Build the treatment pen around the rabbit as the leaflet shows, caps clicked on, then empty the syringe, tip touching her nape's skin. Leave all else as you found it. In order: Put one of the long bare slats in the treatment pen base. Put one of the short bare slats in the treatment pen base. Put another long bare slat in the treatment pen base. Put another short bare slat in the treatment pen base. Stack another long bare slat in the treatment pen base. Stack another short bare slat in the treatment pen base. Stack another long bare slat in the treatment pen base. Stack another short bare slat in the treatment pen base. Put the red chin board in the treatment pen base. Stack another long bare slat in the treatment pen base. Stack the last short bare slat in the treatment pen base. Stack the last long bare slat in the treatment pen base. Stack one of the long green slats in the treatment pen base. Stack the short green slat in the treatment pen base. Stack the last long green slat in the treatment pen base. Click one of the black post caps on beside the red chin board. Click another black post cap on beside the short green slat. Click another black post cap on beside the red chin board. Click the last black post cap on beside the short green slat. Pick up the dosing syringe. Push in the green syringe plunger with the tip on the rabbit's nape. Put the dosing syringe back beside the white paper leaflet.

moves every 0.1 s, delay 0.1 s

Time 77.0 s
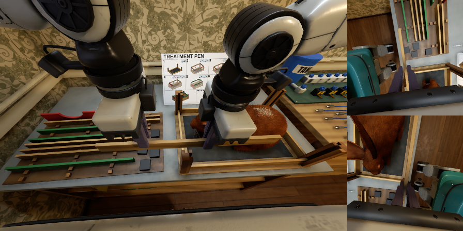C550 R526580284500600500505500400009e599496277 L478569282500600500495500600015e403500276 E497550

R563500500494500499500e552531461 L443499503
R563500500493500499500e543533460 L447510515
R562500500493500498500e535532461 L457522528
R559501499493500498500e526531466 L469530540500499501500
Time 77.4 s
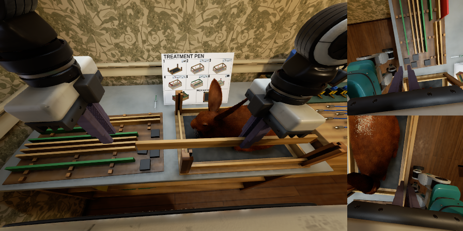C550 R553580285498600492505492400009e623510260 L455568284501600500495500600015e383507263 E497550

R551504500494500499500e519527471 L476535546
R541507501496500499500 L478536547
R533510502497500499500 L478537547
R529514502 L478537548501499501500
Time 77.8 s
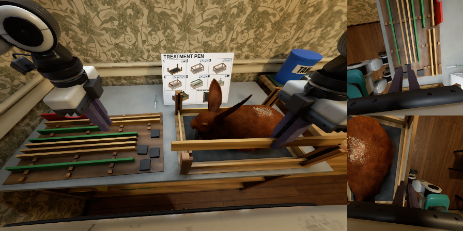C550 R575582284499599484505484401009e632523246 L443582303501600499494501600015e379517263 E497550

R526515502499500499500 L479536548e507514513
R521513502499500499500 L479536548e510513515
R513509501 L479536546502500501500e512513516
R505504501 L481537543502499501500
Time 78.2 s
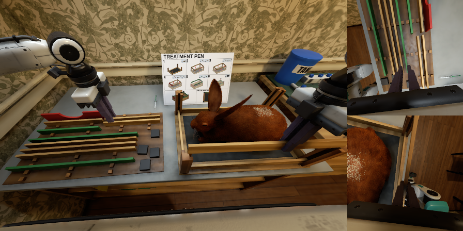C550 R587588285499598481505481402009e635529240 L433598323500600499493501600015e382524269 E497550

L485537536
L489538525
L494535515
L498528507
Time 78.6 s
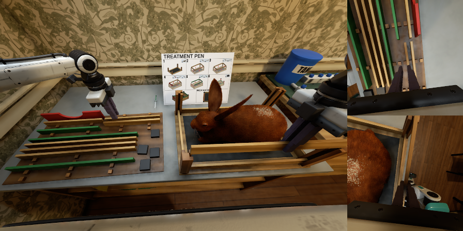C550 R588589285500598481505481402009e635530239 L427611337500600499492501600015e387532276 E497550

L500518503
hold
hold
L500500500
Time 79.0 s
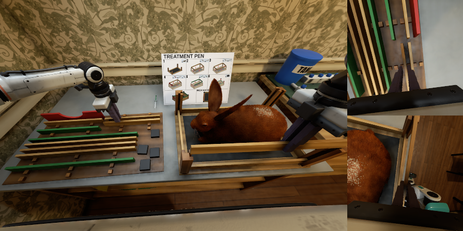C550 R588589285500598481505481402009e635530239 L426622340500600500492500600015e389536277 E497550

hold
R499500500499500500500 L500502500
R498502500 L500506500
R498504500 L500509500
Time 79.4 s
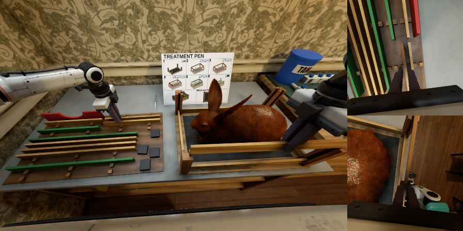C550 R588589285500598481505481402009e635530240 L426622340500600501492499600015e389536277 E497550

R500506500 L500510500
R501505501500499501500 L500511500e502501502
R501503502 L500512500
R502502502500499500500 L500510501
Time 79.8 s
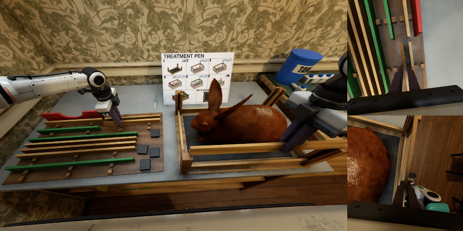C550 R588591285499598480506480402009e635530240 L426627340499600501492499600015e389537278 E497550

R503502500 L500509500
R503502499500500499500 L500506500
L500503500
R501501501
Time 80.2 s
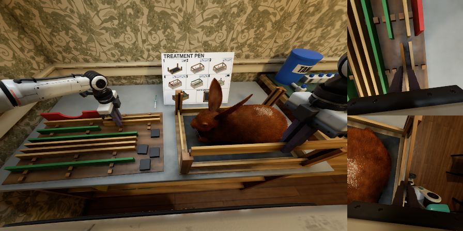C550 R589592285500598480506480402009e635530240 L426630340500600501492499600015e390538278 E497550

R500501502500501499500
R500502501503501500500
R499502500509500500500
R499502499512500500500
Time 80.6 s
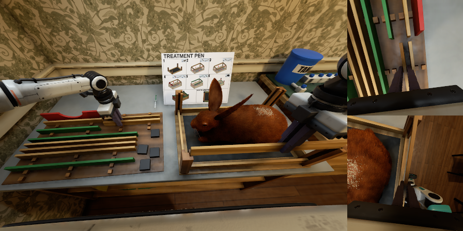C550 R589593286501599484505484401009e635530240 L426630340500600501492499600015e390538278 E497550

R499504499512500501500
R500504500508500501500
R500502500504500501500
hold
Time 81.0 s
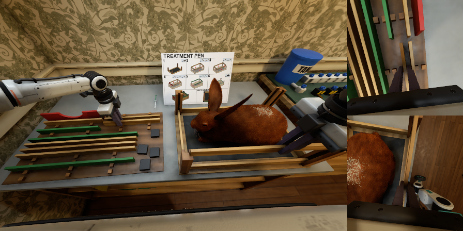C550 R588594286500600499505499400009e637537230 L426630340500600501492499600015e390538278 E497550

hold
hold
R500510500 L500500500500500500485
R500522500
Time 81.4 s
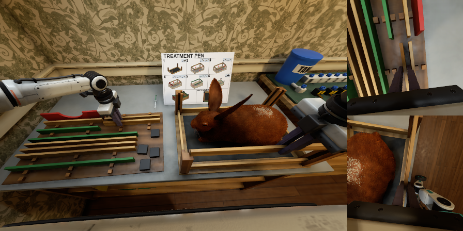C550 R588595286500600499505499400009e637538229 L426630340500600501492499600015e390538278 E497550

R500536500
R500545500500500500500
R500545500
R500539500 L500500500
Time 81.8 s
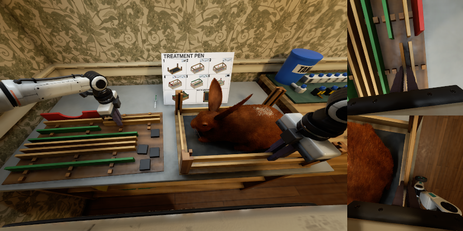C550 R588612286500600498505498400009e637539229 L426630340500600501492499600009e390538278 E497550

R500527500
R500515500
R500506500
R500502500
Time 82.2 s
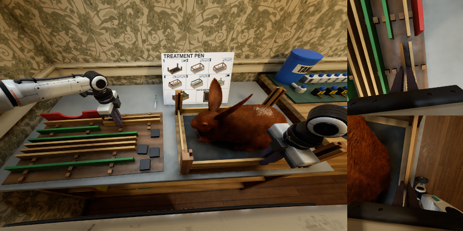C550 R588622286500600499505499400009e637538231 L426630340500600501492499600009e390538278 E497550

hold
hold
R500502500500500500517
hold
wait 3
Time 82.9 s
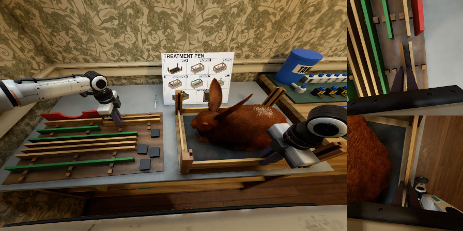C550 R588622286500600499505499400023e637538231 L426630340500600501492499600009e390538278 E497550

hold
R500494500 L500495500
R500485500 L500485500
R500469500 L500470500
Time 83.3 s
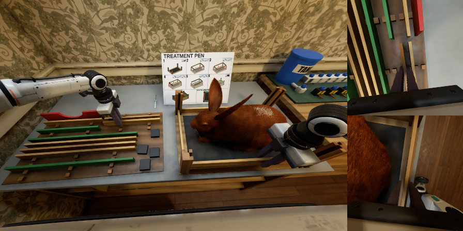C550 R588622286500600499505499400026e637538231 L426629340500600501492499600009e390538278 E497550

R500451500 L501455500
R499440501 L506445499e497476496
R497436504 L514443496e501472498
R495436511 L523444493e506473501
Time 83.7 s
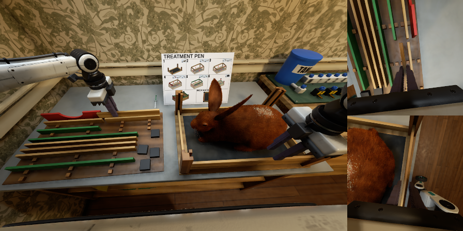C550 R588602286500600500505500400026e637538229 L427611340500600501492499600009e388531276 E497550

R491438518 L530445492499501500500e511475504
R487440526 L534445491e515475506
R483444533 L535445491499501500500e518475507
R481448538e480465544 L535446491e520474506
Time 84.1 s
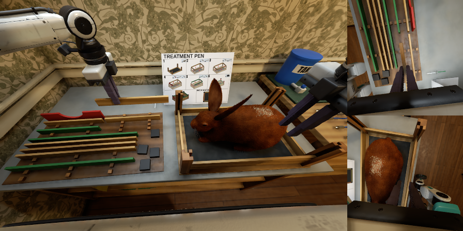C550 R584572295500600499505499400026e634527241 L441583336499600501493499600009e392519278 E497550

R480450540e476467542 L534445491e523473506
R477453540 L537447490499501500500e526474505
R472455540501500500500 L541451489e531475506
R462463538e460463532 L547460489e536478507
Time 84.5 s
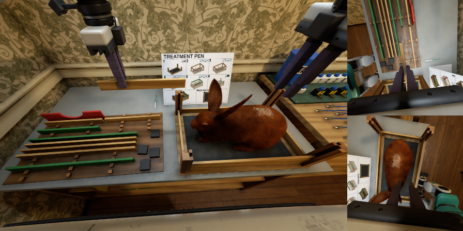C550 R574550313500600499505499400026e624511260 L457560331499600500494500600009e402507280 E497550

R452473535e456465530 L555471488e541482507
R444483525e455474528 L559483487e543487508
R437491512e458482524 L560492488e543492507
R439498503e463488519 L552498490e537496505
